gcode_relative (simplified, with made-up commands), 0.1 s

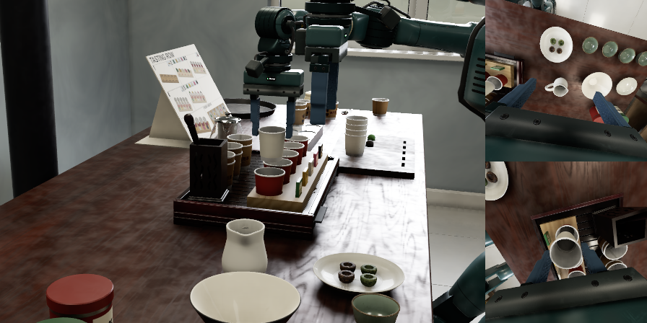R 517 105 194, -1 -1 -100, 100 0 -1, 57. L 381 387 301, 0 0 -100, 0 100 0, 110. Base. Camera 265 1299 476, 24 -93 -27, -97 -26 2

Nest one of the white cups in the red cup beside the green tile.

T1 G91 G1 X0.0 Y0.5 Z-4.0 A0.0 B0.0 C0.0 S55.1
